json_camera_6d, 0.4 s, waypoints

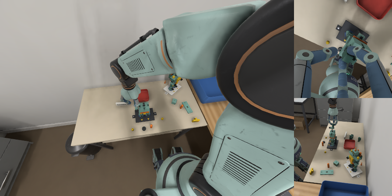R -78 23 560, 1 53 85, 99 -13 7, 23, tips 0 -21 143, 16 9 150, -17 9 149. Base. Camera 704, 0 -53 -85
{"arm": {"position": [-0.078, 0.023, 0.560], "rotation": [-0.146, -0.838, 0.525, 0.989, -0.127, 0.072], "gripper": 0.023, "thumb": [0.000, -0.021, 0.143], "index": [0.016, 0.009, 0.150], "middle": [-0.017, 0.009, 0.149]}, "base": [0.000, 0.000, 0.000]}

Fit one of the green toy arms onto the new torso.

{"arm": {"position": [-0.078, 0.039, 0.585], "rotation": [-0.143, -0.839, 0.526, 0.990, -0.121, 0.075], "gripper": 0.008, "thumb": [0.000, -0.021, 0.143], "index": [0.010, 0.009, 0.149], "middle": [-0.013, 0.008, 0.148]}, "base": [0.000, 0.000, 0.000]}
